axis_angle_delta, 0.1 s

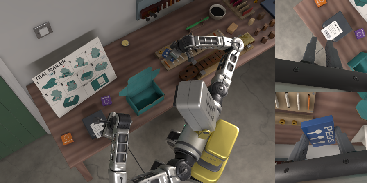R 365 -358 190, 41 -4 -91, 9 100 0, 54. L 431 233 304, 46 10 -88, 21 -98 0, 20. Base. Camera 80 569 1638, 21 -39 -90, -88 -48 1

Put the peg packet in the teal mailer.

right position: -1.9 4.9 1.4; rotation: 0.31 0.05 0.95 1.6; gripper: 5.1
left position: 0.0 0.0 0.0
base: 0.0 0.0 0.0
